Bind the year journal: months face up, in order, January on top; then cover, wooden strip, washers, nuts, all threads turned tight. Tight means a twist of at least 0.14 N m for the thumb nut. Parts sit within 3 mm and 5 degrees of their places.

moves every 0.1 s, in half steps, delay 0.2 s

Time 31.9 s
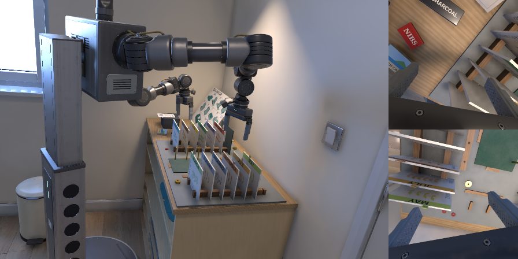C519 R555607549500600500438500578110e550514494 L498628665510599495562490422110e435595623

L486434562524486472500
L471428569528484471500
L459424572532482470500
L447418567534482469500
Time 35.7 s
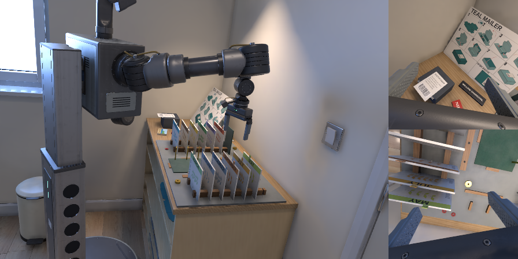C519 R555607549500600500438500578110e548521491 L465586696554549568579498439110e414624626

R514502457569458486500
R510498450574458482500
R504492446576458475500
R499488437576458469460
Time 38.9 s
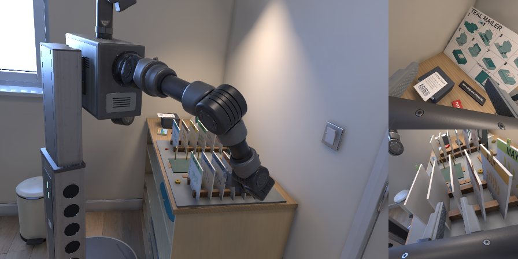C519 R545630497475535591597504525026e518549424 L465586696554549568579498439110e414625626

R491514535
R493506517
R498500505
hold
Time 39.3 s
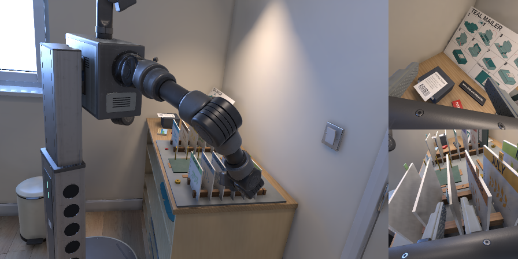C519 R543634507478534591597500524026e517556424 L465586696554549568579498439110e414625626

hold
R500500500500500500474
hold
hold
hold
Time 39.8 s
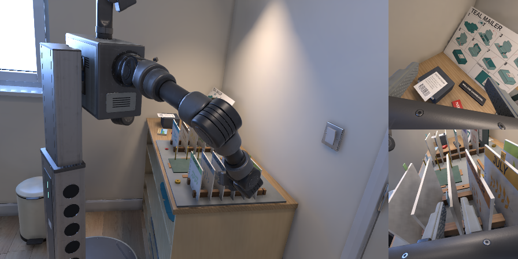C519 R542635508478534591597500524026e517557424 L465586696554549568579498439110e414625626

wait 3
R500500500
R502496499
R502478499
R501456502
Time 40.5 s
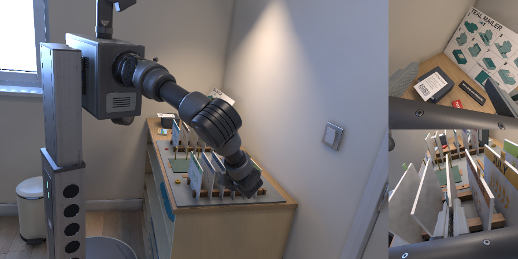C519 R543635508478534591597500524004e517557424 L465586696554549568579498439110e414625626

R499432503
R498412505503502503500
R491396518515506512500
R487388534526512520500
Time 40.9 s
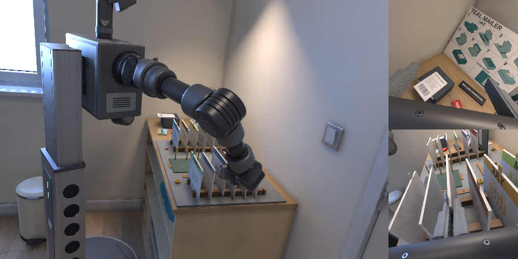C519 R543626508478535591597500524004e519547425 L465586695554549568579498439110e414625626

R480390545536520530500
R472398554540524537500
R464420559542526540500
R454442563541528545500
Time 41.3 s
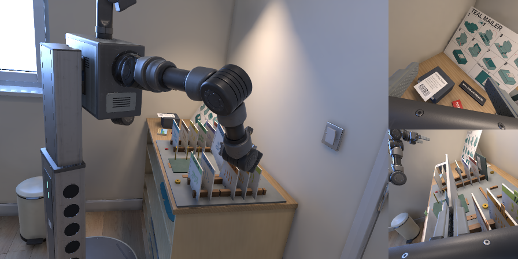C519 R540603515483517597598510516004e520535426 L465586696554549568579498439110e414625626

R448472563537528546500
R443496560533528546500
R438518558529530547500
R435536557527532548500
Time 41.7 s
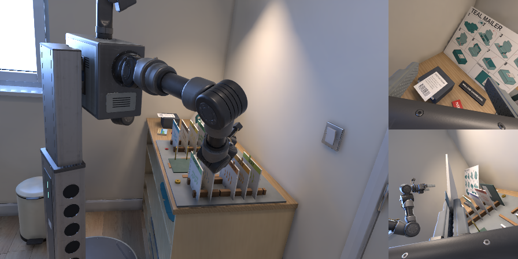C519 R531591528503486599592539503004e518547424 L465586696554549568579498439110e414625626

R434550555525532546500
R434562553523532547500
R438572552522532550500
R441580550520532552500
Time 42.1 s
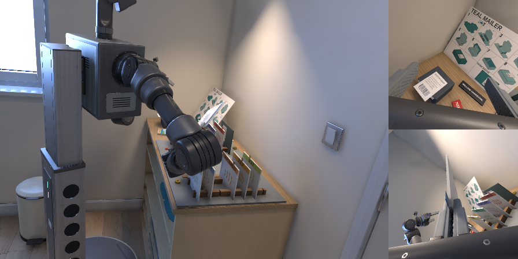C519 R518597540534473590572569494004e505583425 L465586695554549568579498439110e414625626

R448586546518530551500
R454592544518530551500e368600589
R463592539517528547500
R468590535513526544500
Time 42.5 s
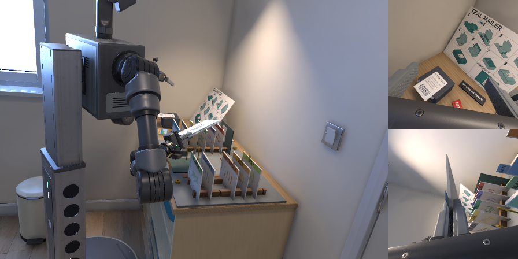C519 R505614550564479574539592492004e476617440 L465586696554549568579498439110e414624626

R476578528511520537500
R483564519508516529500
R493546509506508517500
R497528503502502506500
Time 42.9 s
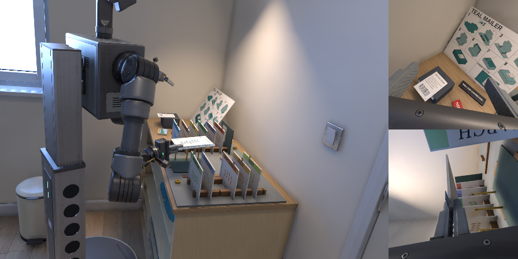C519 R498633558581495559507600498004e453629457 L464586696554549568579498439110e414624626

R500514500
hold
R500500500
hold
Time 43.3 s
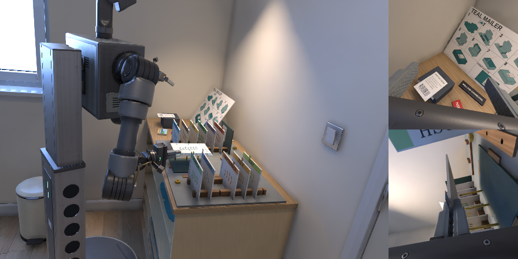C519 R497640559583500556500600500004e449631461 L465586696554549568579498439110e414624626

hold
R500500500
R500504500
R501508502502502499500
R501512502
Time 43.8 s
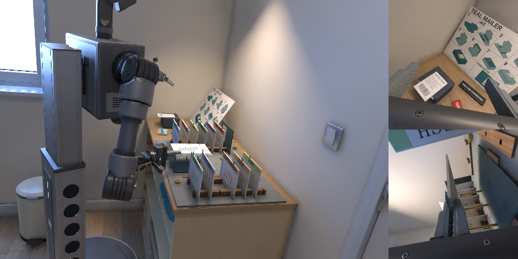C519 R497641559583500556500600500004e449631461 L465586696554549568579498439110e414624626

R499516503500500500500
R500520500495500498500
R500522500489500498500
R500524500484500497500
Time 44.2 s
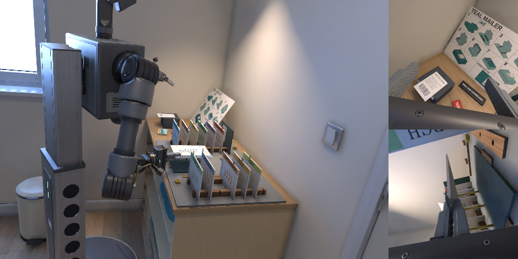C519 R497644559583500555500600500004e448631462 L465586696554549568579498439110e414624626

R500530500478500497500
R500532500476500498500
R498532501476498498500
R501514502
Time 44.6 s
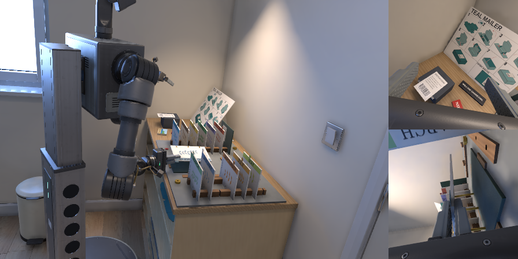C519 R497648559584501555503600494004e448631463 L464586695554549568579498439110e414624626

R500504500491500499500
hold
hold
R500498500502500499514
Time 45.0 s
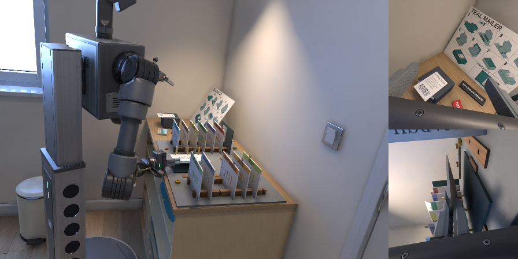C519 R497651560583505555504599484004e448632463 L465586696554549568579498439110e414624626

hold
hold
hold
R500502500501500502500
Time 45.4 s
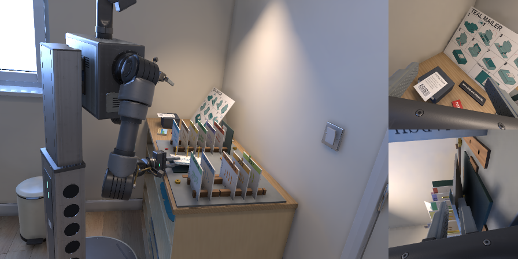C519 R497651560583505555504599484018e448631463 L465586696554549568579498439110e414624626

R500510500495500510500
R498518501488500519500e506500498
R495524498485500522500
R488524491485500522500
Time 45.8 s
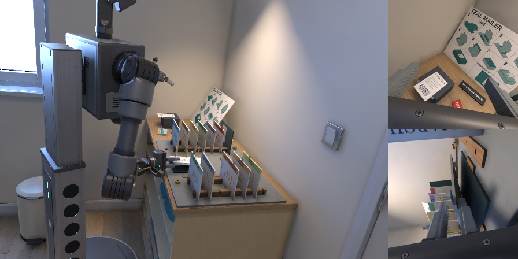C519 R497652560583511555499598482018e448631463 L465586696554549568579498439110e414624626

R472514480490500514500
R457502473
R451492469
R453488470e460480470
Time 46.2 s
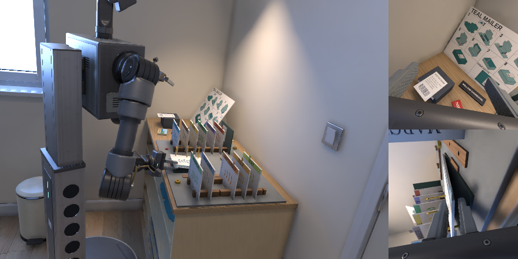C519 R493656557581526553487595473018e446631461 L465586696554549568579498439110e414624626

R464482483496492495500e466480470
R476476498490484489500e488484472
R487472511486478484500
R495470521484474480500
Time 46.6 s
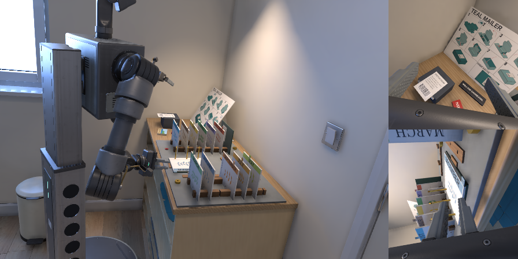C519 R484653552579526556490595470018e438627455 L464586696554549568579498439110e414624626

R502466529481468475500
R506464536477464472500
R510464541477462470500
R514464546476460468500
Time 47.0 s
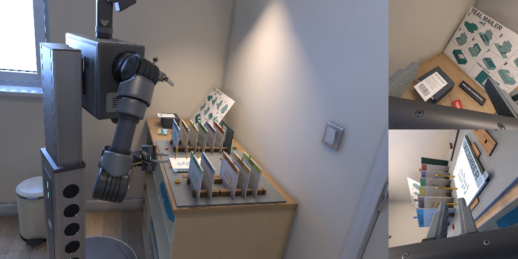C519 R483646557570522568513590458018e445625450 L465586696554549568579498439110e414624626

R517464549474458467500
R520464552473456465500
R522464551474456462500
R525466553474456462500
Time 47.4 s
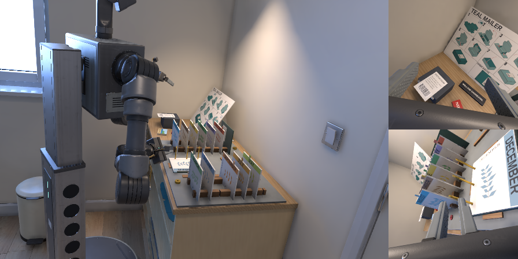C519 R486638567552521583547574451018e462625450 L465586696554549568579498439110e414624626

R526468555474456462500
R528472556476456462500e642462535
R529476553479454463500
R531480551481454464500
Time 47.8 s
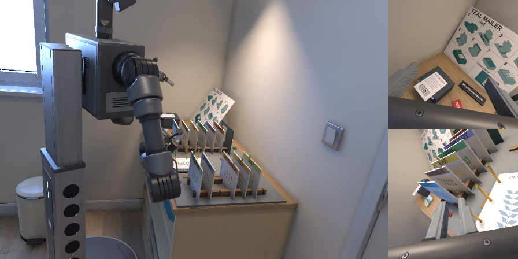C519 R491631579530526592579546460018e486623454 L465586696554549568579498439110e414624626

R534486549484454465500
R538492548489452468500
R539504546494452472500
R537512544499454479500
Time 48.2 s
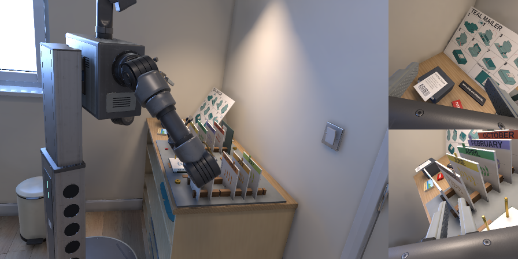C519 R498627589510533594596520482018e516609463 L465586696554549568579498439110e414624626

R532518544501458485500
R523520547502466489500
R506522553502480495500
R491522558
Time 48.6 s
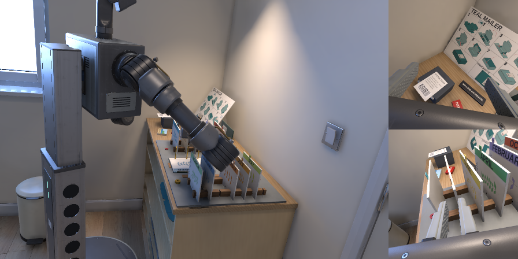C519 R506629598485534593599503515018e530597473 L465586696554549568579498439110e414624626

R486518551
R490512537
R494508519
hold
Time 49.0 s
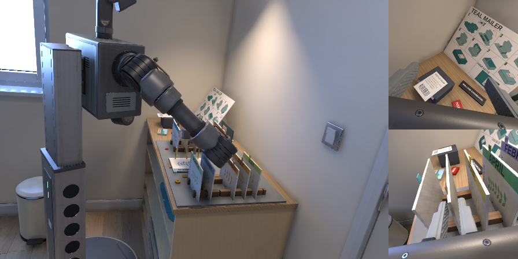C519 R505634611477534591597500524018e531600485 L465586696554549568579498439110e414624626

hold
hold
R500498500499500498482
hold
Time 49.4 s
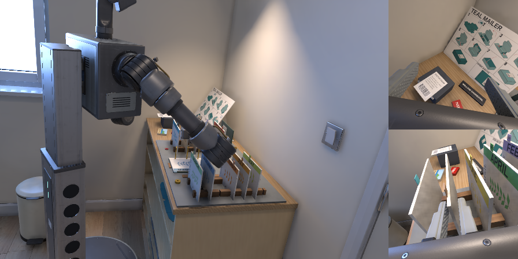C519 R505635612478534591597500524018e530601487 L465586696554549568579498439110e414624626

hold
hold
hold
hold
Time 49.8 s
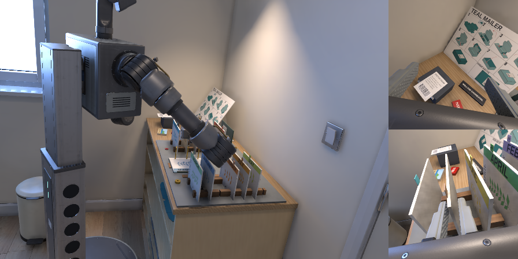C519 R505635612478534591597499524018e530601487 L465586696554549568579498439110e414624626

hold
R500500500
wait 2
R497498499
R497482499
R498460501
